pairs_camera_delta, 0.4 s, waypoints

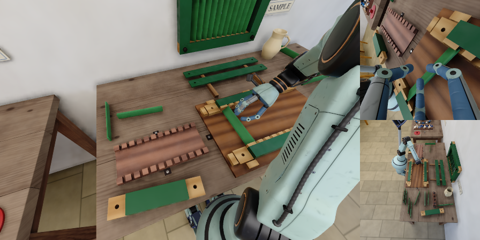R 252 -27 562, -66 61 43, 62 14 77, 32, tips 0 -24 146, 21 12 147, -20 12 147. Base. Head -20 54. Camera 520, 0 -58 -81

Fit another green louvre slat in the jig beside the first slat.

position x=-142 y=-20 z=+10 rotation rx=+18.6 ry=-5.1 rz=-20.1 grip=-1 thumb thumb_x=+0 thumb_y=+0 thumb_z=+0 index index_x=+0 index_y=+0 index_z=+0 middle middle_x=+0 middle_y=+0 middle_z=+0 | base forward=+0 left=+0 turn_left=+0.0
